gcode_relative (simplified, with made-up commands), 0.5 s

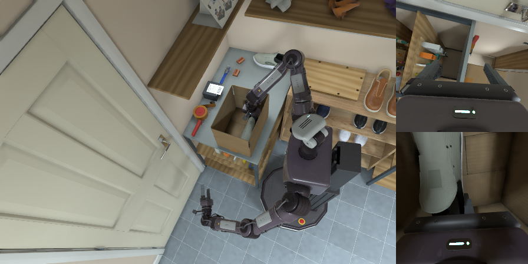R 382 -338 897, 8 -2 -100, 97 -23 8, 9. L 606 178 770, 30 -95 -5, 13 -1 99, 110. Base. Camera 199 436 2394, 31 -36 -88, -94 -25 -23

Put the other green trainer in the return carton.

T1 G91 G1 X0.0 Y0.0 Z0.0 A0.0 B0.0 C0.0 S40.0
